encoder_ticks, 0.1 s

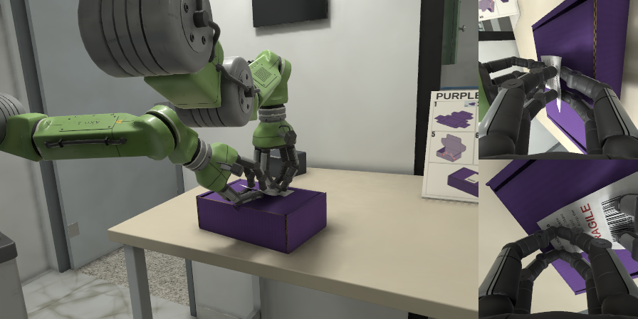R joints -23 -2 52 50 41 -122 -90, 510 -20 94, 4 0 -100, -90 43 -4, 0, tips 19 -7 145, 18 5 145, -18 6 145, -18 -5 146. L joints -52 -47 53 84 -26 -62 74, 423 -24 109, 79 -15 -59, -58 10 -81, 0, tips 18 6 147, 18 -10 147, -18 -8 146, -18 8 146. Torso joints 785. Base. Camera -168 -534 352, 72 66 -22, 67 -74 -6
1788,2029,2643,2618,2517,660,1026,0,19,-7,145,18,5,145,-18,6,145,-18,-5,146,1451,1509,2652,3007,1756,1340,2887,0,18,6,147,18,-10,147,-18,-8,146,-18,8,146,785,0,0,2048

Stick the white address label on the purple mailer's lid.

1790,2029,2640,2618,2517,664,1022,0,19,2,142,18,-8,140,-18,-6,140,-18,7,140,1449,1507,2656,3010,1759,1334,2886,14,18,18,147,18,-19,147,-18,-17,146,-18,19,146,785,0,0,2048
